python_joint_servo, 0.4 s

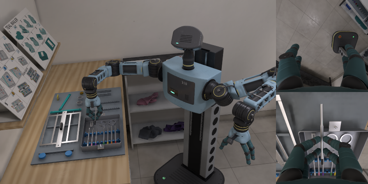R joints 86 57 -76 92 88 -101 -109, 504 -309 73, 0 0 -100, -80 60 0, 3, tips 19 -10 131, 19 9 131, -19 9 131, -19 -10 131. L joints 50 134 -47 132 118 -81 96, 252 440 111, 0 0 -100, 0 -100 0, 112, tips 19 66 131, 19 -66 131, -19 -66 131, -19 66 131. Torso joints 602. Base. Camera 1131 837 980, -55 -66 -51, -74 67 -6
right.servo_j([1.506, 1.003, -1.322, 1.606, 1.540, -1.769, -1.900])
right.gripper.move(0.003)
right.move_thumb(0.019, -0.010, 0.131)
right.move_index(0.019, 0.009, 0.131)
right.move_middle(-0.019, 0.009, 0.131)
right.move_ring(-0.019, -0.010, 0.131)
left.servo_j([0.874, 2.343, -0.821, 2.308, 2.051, -1.407, 1.677])
left.gripper.move(0.112)
left.move_thumb(0.019, 0.066, 0.131)
left.move_index(0.019, -0.066, 0.131)
left.move_middle(-0.019, -0.066, 0.131)
left.move_ring(-0.019, 0.066, 0.131)
torso.move(0.602)
base.move(0.000, 0.000, 0.000)

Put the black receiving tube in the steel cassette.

right.servo_j([1.548, 0.621, -1.368, 1.325, 1.503, -1.745, -1.799])
right.gripper.move(0.000)
right.move_thumb(0.019, -0.002, 0.127)
right.move_index(0.019, -0.003, 0.125)
right.move_middle(-0.019, -0.003, 0.125)
right.move_ring(-0.019, 0.002, 0.125)
left.servo_j([0.875, 2.343, -0.824, 2.308, 2.051, -1.406, 1.676])
